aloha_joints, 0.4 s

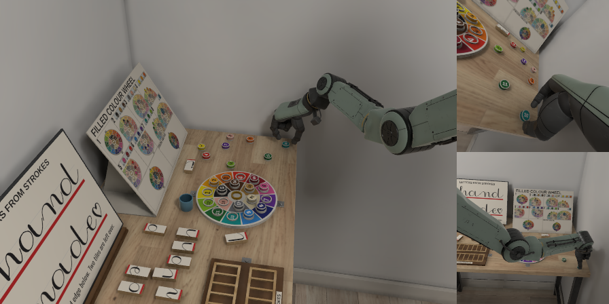R joints 64 38 48 25 -56 -59, 464 -607 38, -5 -17 -98, 96 -28 0, 20, tips 19 28 148, 20 84 150, 8 52 90, -14 48 79. Torso joints 712. Base. Camera 475 568 815, 13 -80 -59, -99 -17 2
[1.113, 0.658, 0.845, 0.434, -0.975, -1.033, 0.18, 0.019, 0.028, 0.148, 0.020, 0.084, 0.150, 0.008, 0.052, 0.090, -0.014, 0.048, 0.079, 0.712, 0.000, 0.000, 0.000]

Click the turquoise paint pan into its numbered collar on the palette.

[1.113, 0.662, 0.793, 0.449, -0.931, -1.058, 0.18, 0.019, 0.028, 0.149, 0.020, 0.084, 0.150, 0.008, 0.052, 0.090, -0.014, 0.049, 0.079, 0.712, 0.000, 0.000, 0.000]
